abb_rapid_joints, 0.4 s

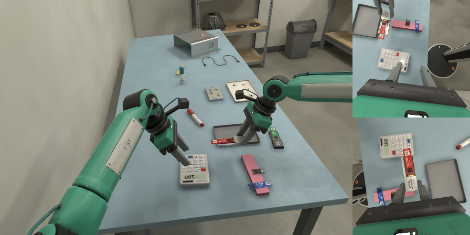R joints 41 83 -54 105 97 -58 -36, 528 -462 97, 27 35 -90, 78 -63 -1, 34. L joints 70 -11 -66 58 -94 92 -66, 564 -228 159, -34 -35 -87, -76 65 3, 52. Torso joints 692. Camera 161 102 682, 64 -49 -59, -66 -75 -8
T_ROB_R: MoveAbsJ [41.4,82.6,-54.3,104.8,97.0,-57.5,-35.8], vmax, fine, tool0;
T_ROB_R: g_MoveTo 34.2;
T_ROB_L: MoveAbsJ [70.3,-10.5,-65.6,58.2,-94.0,91.8,-65.9], vmax, fine, tool0;
T_ROB_L: g_MoveTo 51.9;
Set_torso [691.8];

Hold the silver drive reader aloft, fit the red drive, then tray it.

T_ROB_R: MoveAbsJ [42.4,76.8,-53.2,85.8,101.7,-62.4,-53.0], vmax, fine, tool0;
T_ROB_R: g_MoveTo 0.0;
T_ROB_L: MoveAbsJ [70.3,-10.4,-65.6,58.3,-93.9,91.9,-65.9], vmax, fine, tool0;
